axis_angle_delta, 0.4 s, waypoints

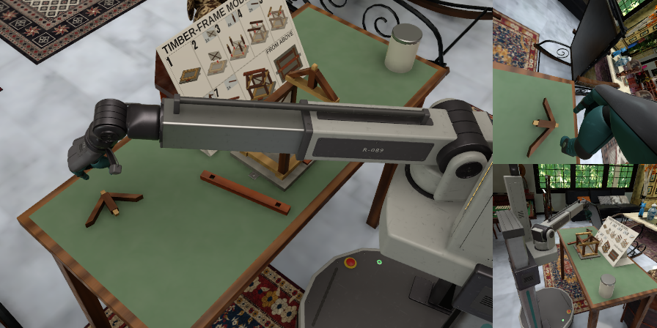R 769 351 170, -2 -32 -95, 83 52 -19, 28, tips 15 15 122, 15 80 123, 6 36 87, -8 32 78, -18 32 70. Base. Camera 113 916 1188, 27 -57 -78, -90 -43 0

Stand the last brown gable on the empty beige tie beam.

position: -0.2 -1.2 -8.7; rotation: 0.20 -0.27 0.94 27.3; gripper: 2.8; thumb: 0.0 0.0 0.0; index: 0.0 0.0 0.0; middle: 0.0 0.0 0.0; ring: 0.0 0.0 -0.1; little: 0.0 0.0 0.0
base: 0.0 0.0 0.0
